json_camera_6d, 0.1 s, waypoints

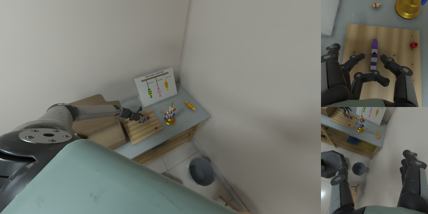R 569 149 311, -34 -13 93, 66 -74 14, 126, tips 0 -75 145, 23 74 147, 0 74 147, -23 74 147. L -155 100 975, 50 25 83, 53 67 -53, 36, tips 0 23 145, 23 -84 142, 0 -31 147, -23 22 97. Base. Head 23 52. Camera 886, 0 -62 -78
{"right": {"position": [0.569, 0.149, 0.311], "rotation": [-0.670, -0.663, -0.334, 0.661, -0.737, 0.137], "gripper": 0.126, "thumb": [0.000, -0.075, 0.145], "index": [0.023, 0.074, 0.147], "middle": [0.000, 0.074, 0.147], "ring": [-0.023, 0.074, 0.147]}, "left": {"position": [-0.155, 0.100, 0.975], "rotation": [0.683, -0.701, -0.204, 0.528, 0.667, -0.526], "gripper": 0.036, "thumb": [0.000, 0.023, 0.145], "index": [0.023, -0.084, 0.142], "middle": [0.000, -0.031, 0.147], "ring": [-0.023, 0.022, 0.097]}, "base": [0.000, 0.000, 0.000], "head": [0.399, 0.901]}

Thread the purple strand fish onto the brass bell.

{"right": {"position": [0.570, 0.149, 0.311], "rotation": [-0.671, -0.662, -0.334, 0.661, -0.738, 0.136], "gripper": 0.126, "thumb": [0.000, -0.075, 0.145], "index": [0.023, 0.074, 0.147], "middle": [0.000, 0.074, 0.147], "ring": [-0.023, 0.074, 0.147]}, "left": {"position": [-0.155, 0.114, 0.992], "rotation": [0.682, -0.703, -0.202, 0.532, 0.667, -0.523], "gripper": 0.036, "thumb": [0.000, 0.023, 0.145], "index": [0.023, -0.084, 0.142], "middle": [0.000, -0.031, 0.147], "ring": [-0.023, 0.022, 0.097]}, "base": [0.000, 0.000, 0.000], "head": [0.406, 0.897]}
